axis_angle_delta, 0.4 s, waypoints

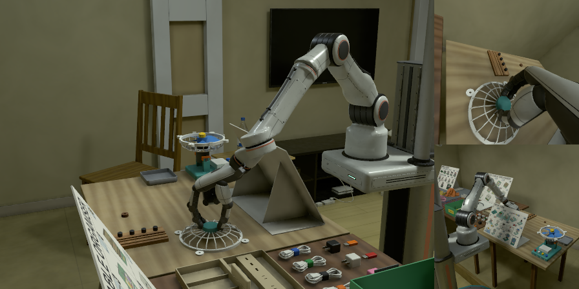R 734 194 52, 3 -1 -100, 77 -64 3, 40, tips 21 35 177, 34 95 178, 9 98 178, -14 57 86, -30 57 77. Base. Camera 1097 1403 631, -29 -92 -26, -95 31 -1

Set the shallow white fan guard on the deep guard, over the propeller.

position: 0.0 0.0 1.3; rotation: -0.95 -0.32 0.08 0.2; gripper: 2.6; thumb: 0.1 1.1 -0.2; index: -0.1 -0.7 -0.2; middle: 0.0 -0.4 -0.1; ring: -0.1 0.3 -0.7; little: -0.1 0.3 -0.5
base: 0.0 0.0 0.0
